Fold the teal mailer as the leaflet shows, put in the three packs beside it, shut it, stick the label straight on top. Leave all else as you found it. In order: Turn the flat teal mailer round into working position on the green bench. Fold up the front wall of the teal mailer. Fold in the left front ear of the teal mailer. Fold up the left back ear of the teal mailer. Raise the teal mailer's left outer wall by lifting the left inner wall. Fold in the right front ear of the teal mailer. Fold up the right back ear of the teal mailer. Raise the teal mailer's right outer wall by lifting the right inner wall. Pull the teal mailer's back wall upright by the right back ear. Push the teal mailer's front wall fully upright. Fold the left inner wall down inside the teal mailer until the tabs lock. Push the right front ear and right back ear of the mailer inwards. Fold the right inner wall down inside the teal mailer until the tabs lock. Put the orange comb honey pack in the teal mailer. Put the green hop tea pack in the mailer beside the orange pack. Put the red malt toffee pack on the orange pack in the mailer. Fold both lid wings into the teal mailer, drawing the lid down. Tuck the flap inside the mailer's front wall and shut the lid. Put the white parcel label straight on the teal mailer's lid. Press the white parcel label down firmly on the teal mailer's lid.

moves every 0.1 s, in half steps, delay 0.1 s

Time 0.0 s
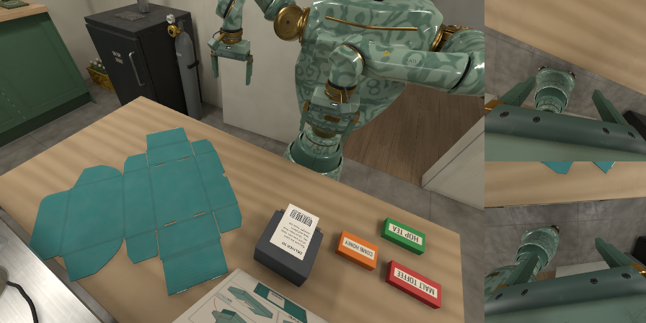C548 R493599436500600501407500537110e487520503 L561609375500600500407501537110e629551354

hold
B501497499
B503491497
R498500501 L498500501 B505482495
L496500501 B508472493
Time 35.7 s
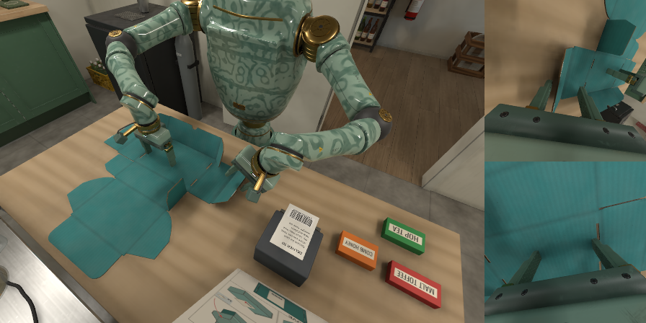C548 R436638377501600499414502551099e403576442 L498628346453584528428446543050e585591366

L494512502
hold
hold
L501500497502498499460
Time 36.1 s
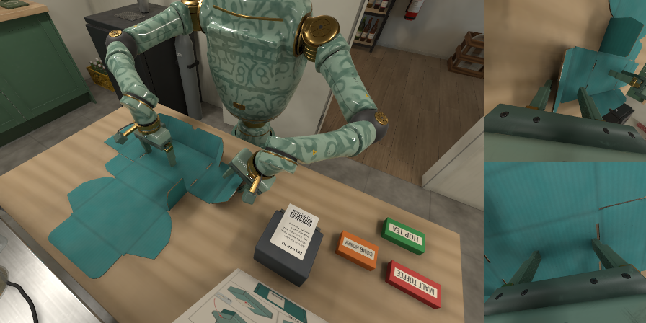C548 R436638377501600499414502551099e403576442 L496631347453584528428446544050e584593366

L501500497502498499460
L499502496500500500460
L499502496500500500488
L501502496500500500500
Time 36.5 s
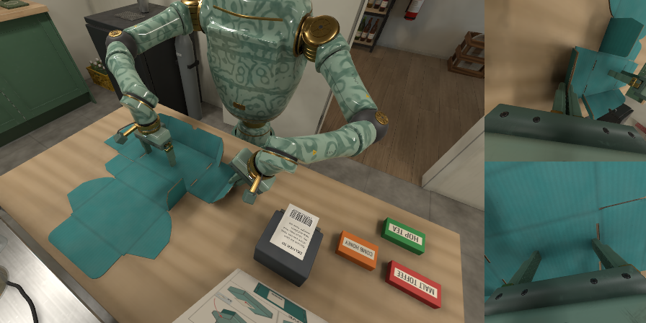C548 R436638377501600499414502551099e403576442 L496631347453584528428446543003e584593366

hold
L499498496499500498500
L494480500494500489500
L487460505488500479500
L480454509485502475500
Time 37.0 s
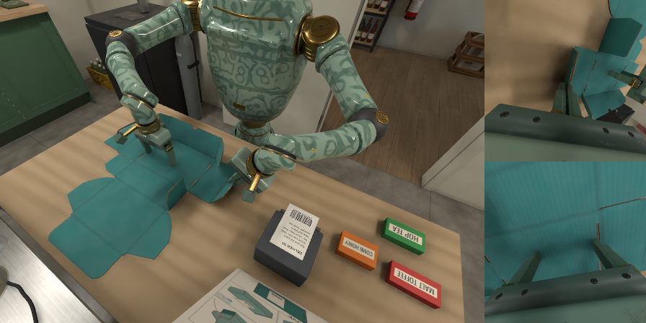C548 R436638377501600499414502551099e403576442 L496629347456586526426449543002e583592365

L474456511486502477500
L469458515486502477500
L464460519486500477500
L459466523486500479500
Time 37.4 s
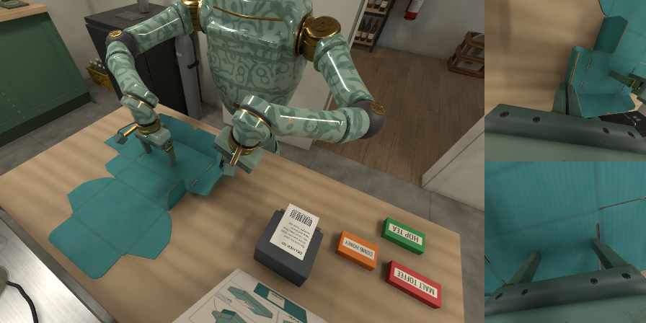C548 R436638377501600499414502551099e403576442 L492619350475595516418470548002e573582360

L455472524487502481500e431466490
L452478527487502481500
L448484528487502481500
L447492531487502481500
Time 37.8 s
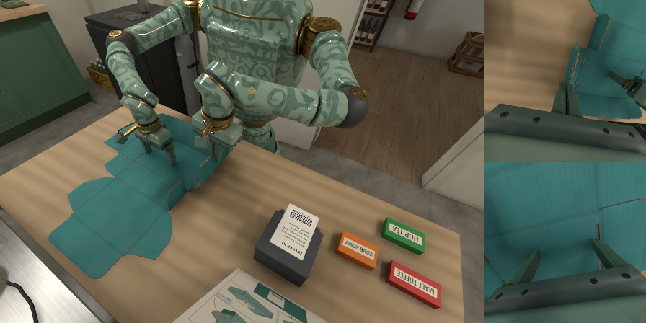C548 R436638377501600499414502551099e403576442 L484612354493600505414492550002e557571357

L447500531487502481500
L447508531487502481500
L451514530488502483500
L469516519493502492500
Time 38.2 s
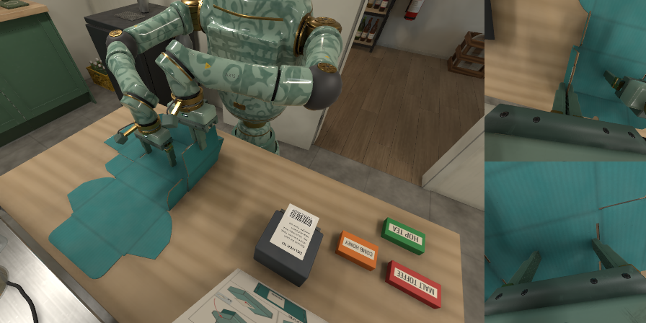C548 R436638377501600499414502551099e403576442 L474608360511599494414513550003e538561360

hold
hold
hold
hold
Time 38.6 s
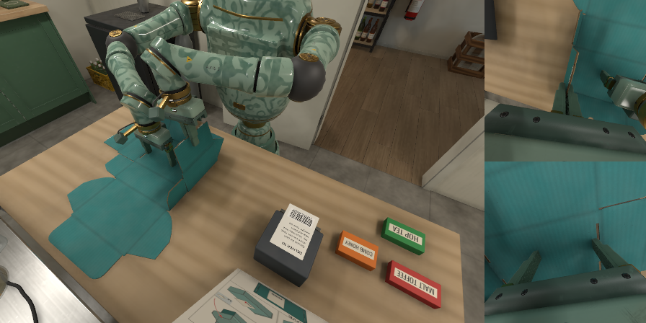C548 R436638377501600499414502551099e403576442 L470608362516598490415519550002e532559362

L499502496500500500500
hold
hold
hold
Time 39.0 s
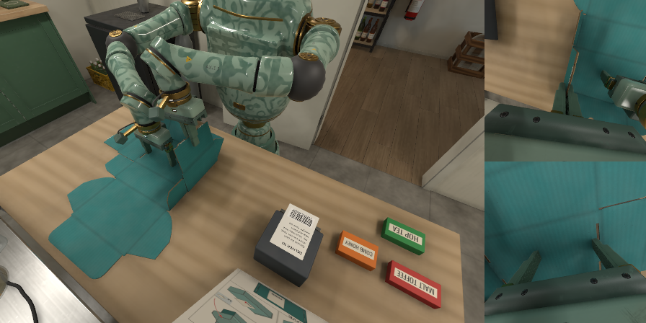C548 R436638377501600499414502551099e403576442 L470608362516598490415519550002e532558362

L499502498500500500500
hold
hold
hold
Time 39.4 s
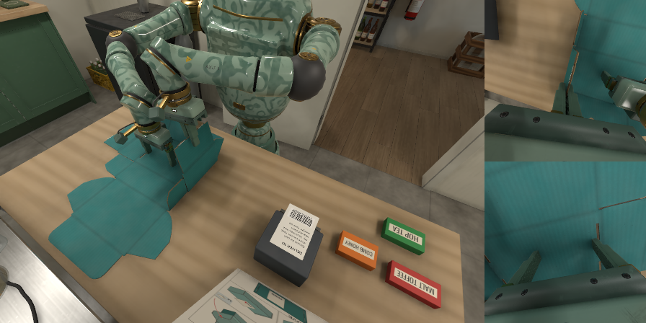C548 R436638377501600499414502551099e403576442 L470608362517598490415520549002e532558362

L497502499501500502540
L497502499501500502540
L499502496500500500540
L499500496500500500540
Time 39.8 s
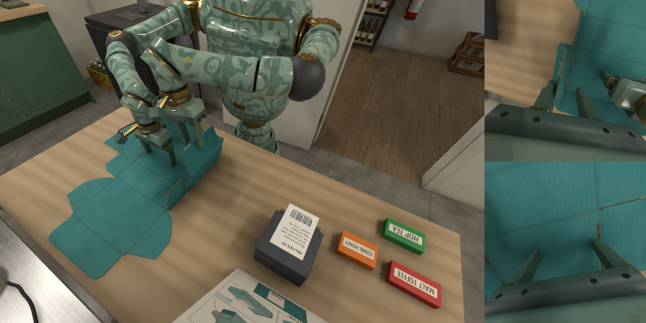C548 R436638377501600499414502551099e403576442 L470608362516598490415519550047e532558362

L499500498500500500540
L499502498502500499528
hold
hold
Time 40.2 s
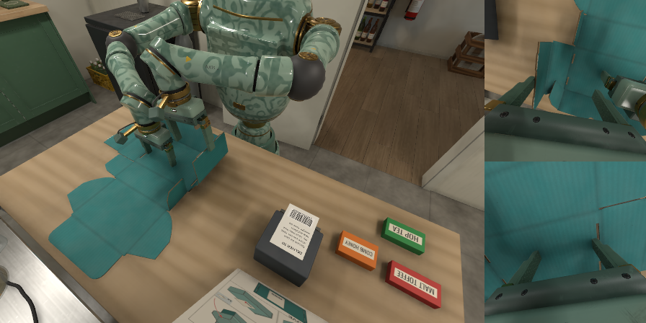C548 R436638377501600499414502551099e403576442 L470608362517598490415520549110e532558362

hold
L500496500503512503500
L499486503506526504500
L500476500505534502500
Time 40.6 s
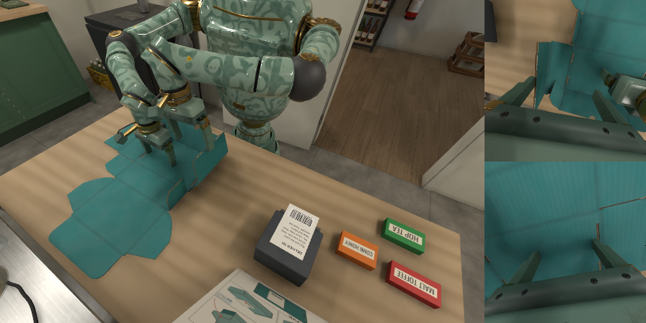C548 R436638377501600499414502551099e403576442 L470607362515598491418518555110e533558362

L502470499504538501500
L499466498505538502500
L499470498505536502500
L494482502504536501500e500508500
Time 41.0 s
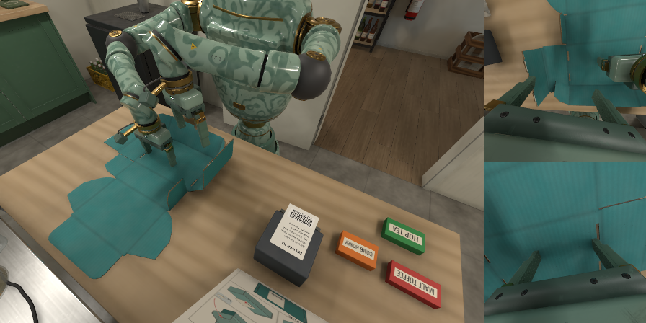C548 R436638377501600499414502551099e403576442 L470600363510599491437514576110e534557361

L489498504504536501500e490522501
L483514506504536501500
L482526508504536501500
L486534507504536501500
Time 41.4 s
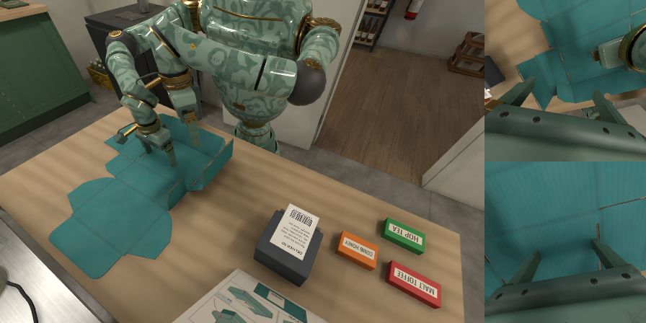C548 R436638377501600499414502551099e403576442 L467600364507599491461511591110e533561362

L492536503505536502500
L496538499505538502500e506540500
L499540498504538501500
L499540498504536501500
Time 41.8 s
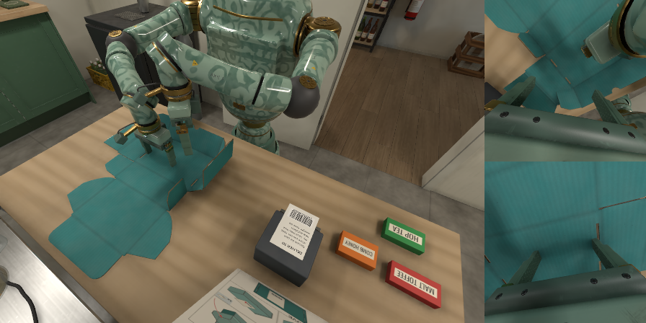C548 R436638377501600499414502551099e403576442 L466608365504600493488507599110e532570362

L501540497503536503500
L501540497503536503500
L500540500504536501500
L500540500504536501500
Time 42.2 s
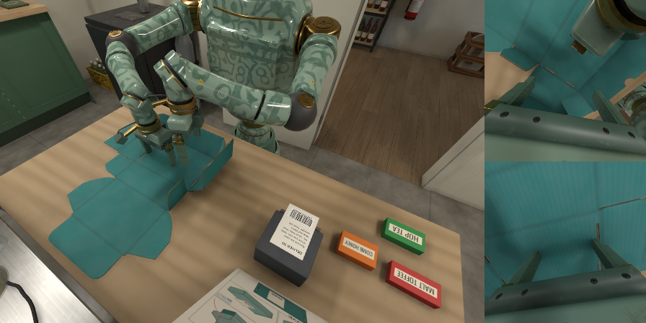C548 R436638377501600499414502551099e403576442 L466617365501600495516504599110e534580363

L501540497504536501500
L501542497504534501500
L499542498504534501500e506536511
L497548499503526501500e505538513
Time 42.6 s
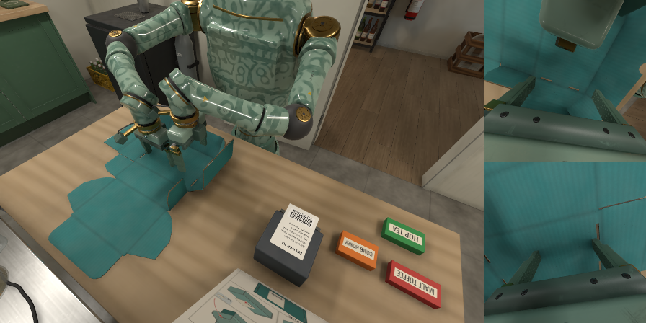C548 R436638377501600499414502551099e403576442 L466626366501600499542501591110e535590366

L497560499501514502500
L496558501
L497546499
L499534498500500500500
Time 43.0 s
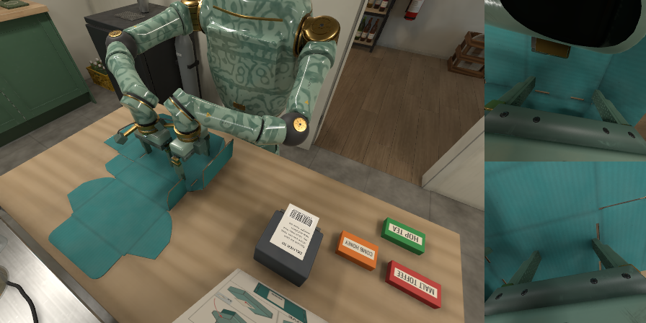C548 R436638377501600499414502551099e403576442 L466637366500600500551500586110e535599369

L499530498
L499524498
hold
hold
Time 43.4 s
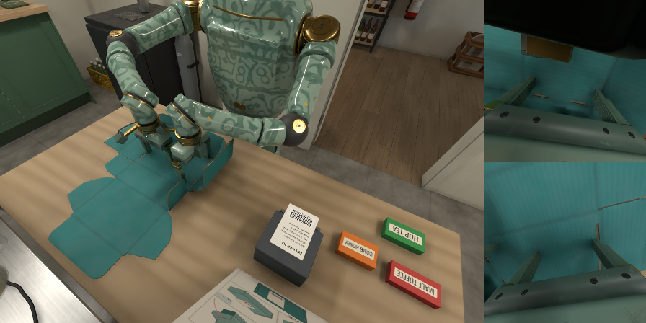C548 R436638377501600499414502551099e403576442 L466640366500600500551500586110e535601371

R486504515506500506460
R476484527506500504460
R476456540503500503460
R487434549500500500460
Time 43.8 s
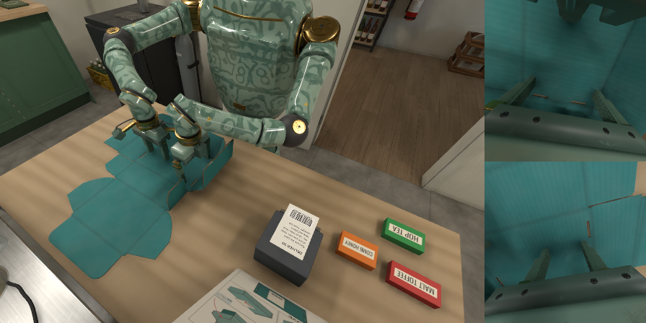C548 R433636381500600500414500551059e400574444 L466640366500600500551500586110e535601370

R498426556502500499460
R503422563502500499478
R506432572
R506448578
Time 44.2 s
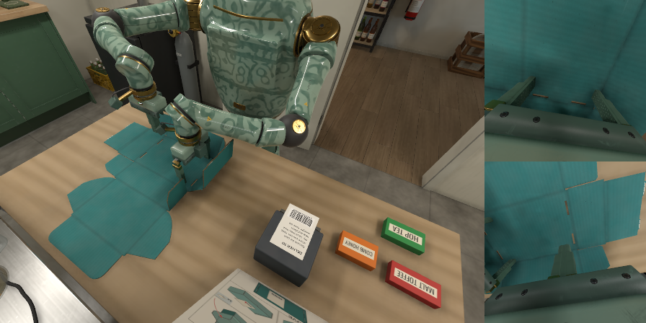C548 R433619395500600499414501551000e392564453 L466640366500600500551500586110e535601371

R505472589
R504494598
R504510596
R503526588
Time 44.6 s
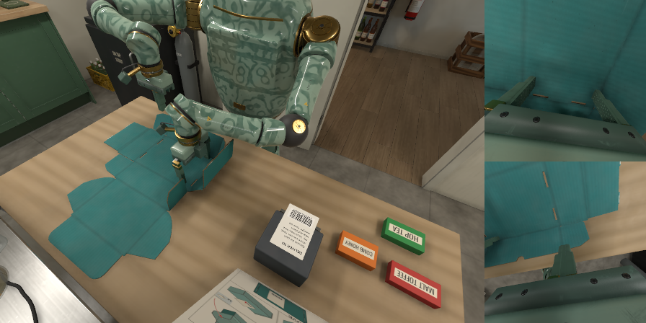C548 R435615415500600499414500551000e385557466 L466640366500600500551500586110e535601371

R498554566e482538546
R491576541e488556534
R482578515
R476568491
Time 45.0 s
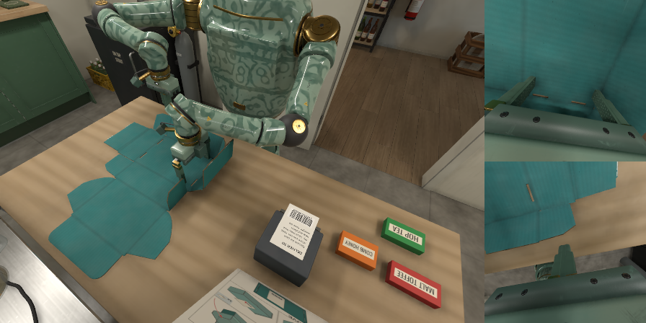C548 R434627428500600500414500551000e381564477 L466640366500600500551500586110e535601371

R469542466
R463516447
R462504439499500503500
R464502438495500504500
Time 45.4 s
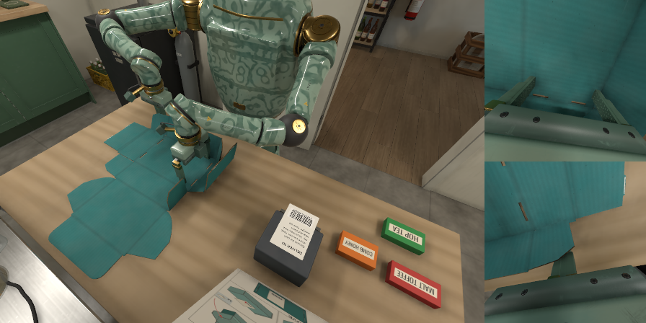C548 R427634420500600500414500551000e382570477 L466640366500600500551500586110e535601371

R472498438487500506500
R485492438479500512500
R501482441472500518500
R517476445472500518500
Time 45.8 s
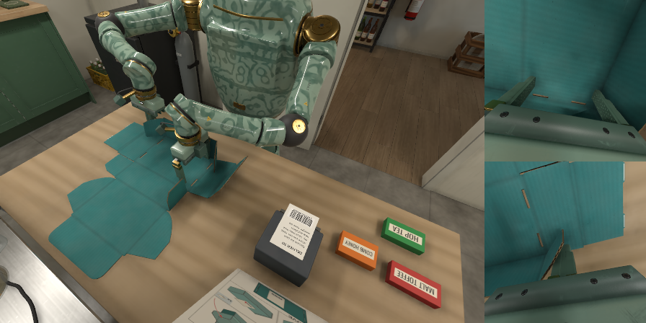C548 R423633407493599488414500551000e383571472 L466640366500600500551500586110e535601371

R534476452475500513500
R539480459482500508500
R505486458497500503500
R461492454509500497500
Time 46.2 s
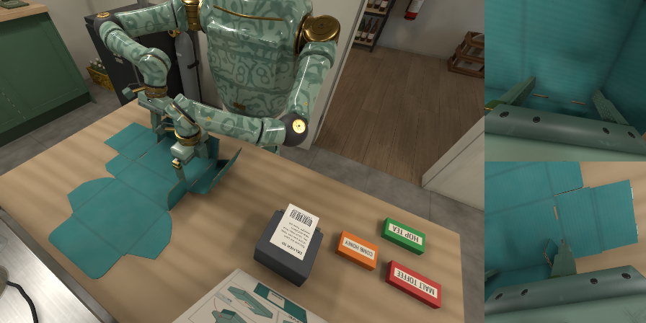C548 R429628398484595473414500551000e386570464 L466640366500600500551500586110e535601371

R429500455513500494500
R415504455514500493500
R407506456514500493500
R405506457514500493500
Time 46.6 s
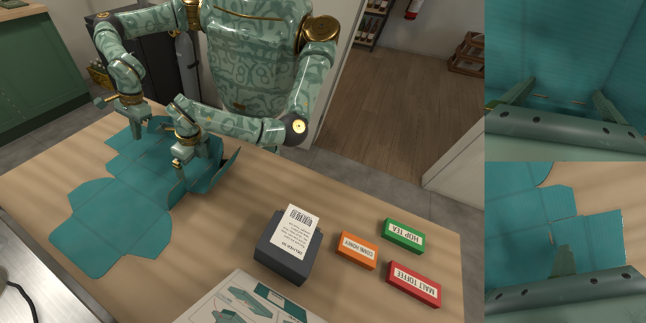C548 R414627388488598483414499551000e387569462 L466640366500600500551500586110e535601371

R405508457514500493500
R409510457515500495500
R435520470513500495500
R464532483513500495500
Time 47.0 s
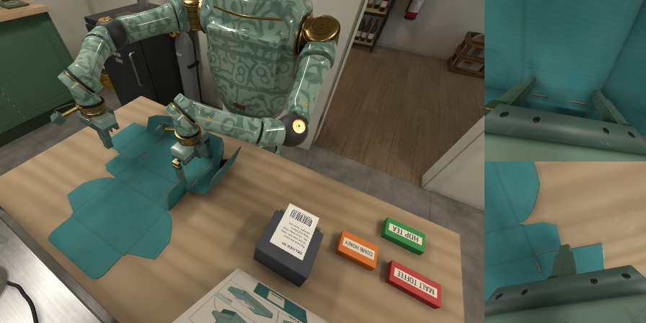C548 R394629379493600494414497551000e391571455 L466640366500600500551500586110e535601371

R485540493511502496500
R495540498509500497500
R499534498506500498500
R499526498
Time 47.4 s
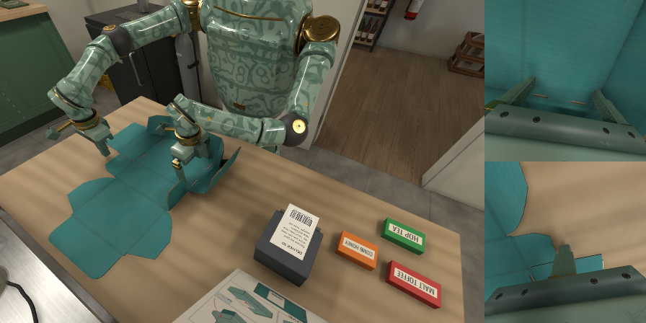C548 R391637378497600502414497550000e396574449 L466640366500600500551500586110e535601371

R499516496
hold
hold
R497508499
R497512499
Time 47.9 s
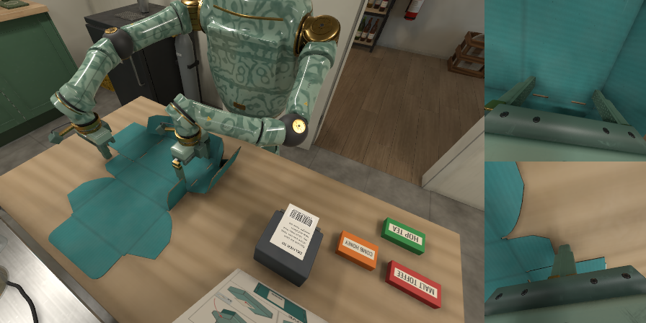C548 R391639378497600502414496551000e397576448 L466640366500600500551500586110e535601371

hold
hold
R501506496
R504502494
R509502490
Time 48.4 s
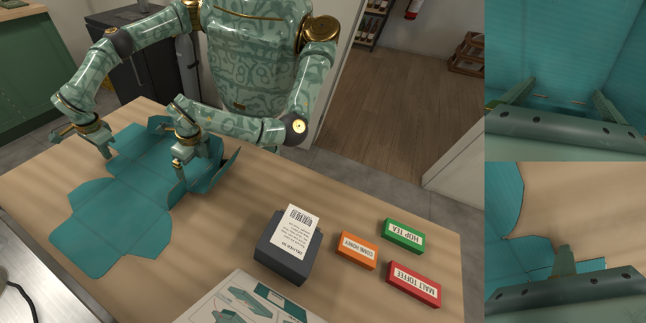C548 R391639378497600502414496551000e397576448 L466640366500600500551500586110e535601371

R513502489
R515502488
R514502487
hold
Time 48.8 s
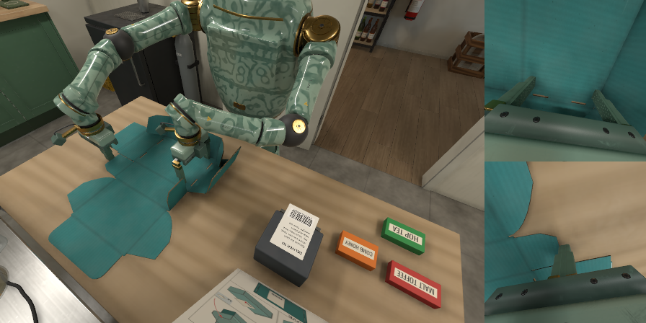C548 R394639376496600502414496551000e398576447 L466640366500600500551500586110e535601371

hold
hold
R506498494
R504492494
R504482494
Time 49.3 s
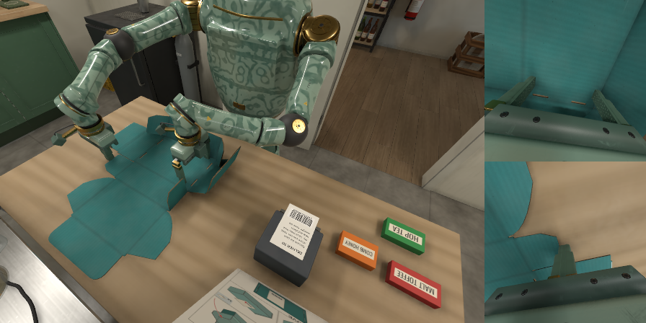C548 R394639376496600503414495551000e399576446 L466640366500600499551500586110e535601371

R508474493
R513468489
R518464485
R529462479
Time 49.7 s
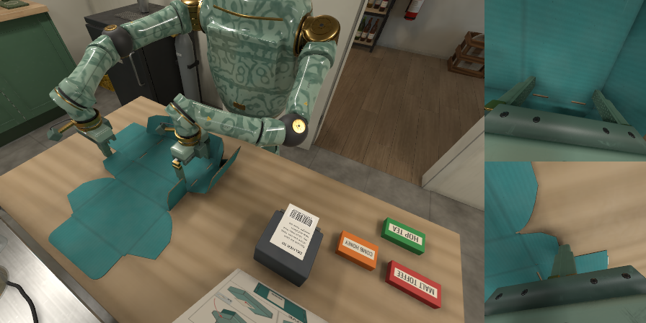C548 R395633375496600502414495551000e398573446 L466640366500600499551500586110e535601371

R538462474
R545472470
R548482468 L500524500
R550492466
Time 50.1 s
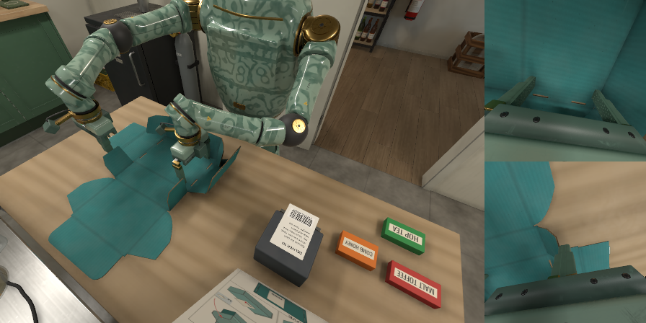C548 R401625372496600503414495551000e401568442 L466640366500600499551500586110e535601371

R546496467
R545506470
R541514471
R525512481
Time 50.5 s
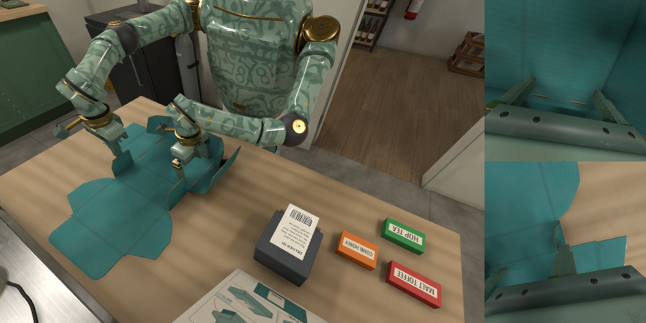C548 R412624365497600502414496551000e408568436 L466640366500600500551500586110e535601371

hold
R499502498
hold
hold
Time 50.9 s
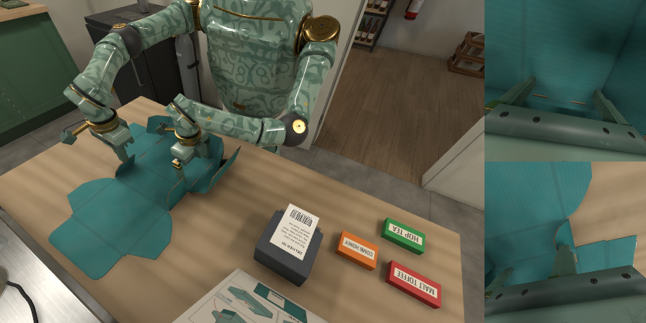C548 R416625363497600502414496551000e411568434 L466640366500600500551500586110e535601371

hold
R497504497
hold
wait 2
R492474513
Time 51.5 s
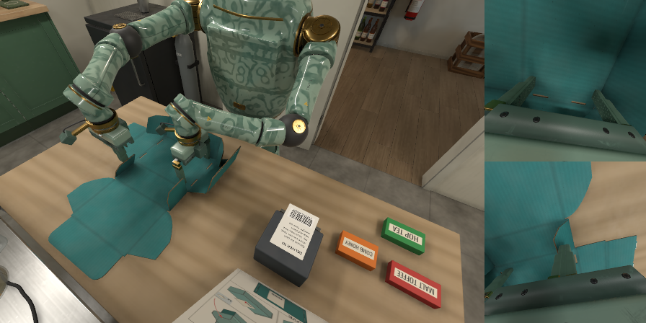C548 R415625363497600502414496551000e411569434 L466640366500600500551500586110e535601371

R484446533
R466452556
R450478575
R441502586
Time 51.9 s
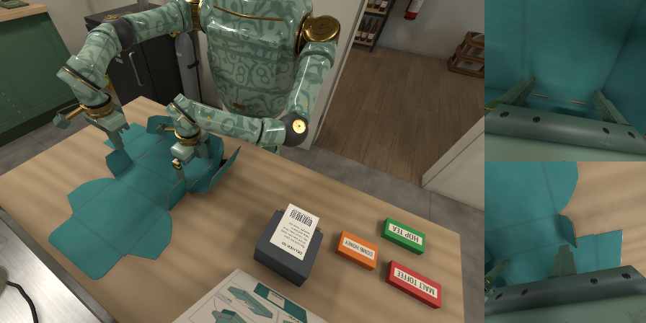C548 R412617370497600502414496551000e403564441 L466640366500600500551500586110e535601371

R440516589
R442522590
R442524590
R442524590
